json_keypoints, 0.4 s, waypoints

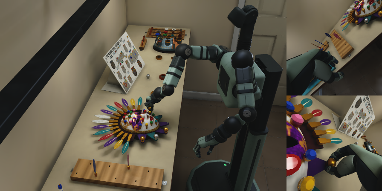R 518 -117 62, 1 0 -100, 30 -95 0, 16, tips 12 23 105, 20 52 105, 5 52 105, -8 36 47. L 353 440 240, 0 0 -100, -98 18 0, 27, tips 13 -20 104, 18 -58 105, 3 -59 105, -10 -59 102. Base. Camera 708 1356 1249, -8 -80 -59, -99 11 -1
{"right": {"points": [516.8, -117.8, 181.8, 512.7, -100.1, 61.8, 523.5, -134.6, 61.8], "thumb": [12.0, 23.3, 104.6], "index": [20.0, 52.3, 105.1], "middle": [5.1, 51.9, 104.5], "ring": [-8.4, 36.4, 47.2]}, "left": {"points": [353.0, 439.2, 359.7, 330.0, 444.0, 239.8, 375.8, 435.6, 239.7], "thumb": [12.6, -19.6, 104.3], "index": [17.6, -58.4, 105.3], "middle": [3.0, -59.1, 104.9], "ring": [-10.4, -59.0, 102.0]}, "base": [0.0, 0.0, 0.000]}

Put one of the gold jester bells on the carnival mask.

{"right": {"points": [517.1, -116.6, 181.4, 517.9, -105.2, 61.5, 519.2, -126.7, 61.4], "thumb": [14.8, 34.1, 102.0], "index": [19.0, 46.4, 103.3], "middle": [5.0, 48.1, 103.0]}, "left": {"points": [353.0, 438.9, 359.7, 330.2, 443.6, 239.8, 375.7, 435.2, 239.7], "thumb": [12.6, -19.3, 104.3], "index": [17.6, -58.9, 105.3], "middle": [3.0, -59.2, 104.8], "ring": [-10.3, -59.1, 102.6]}, "base": [-0.2, -0.1, 0.000]}
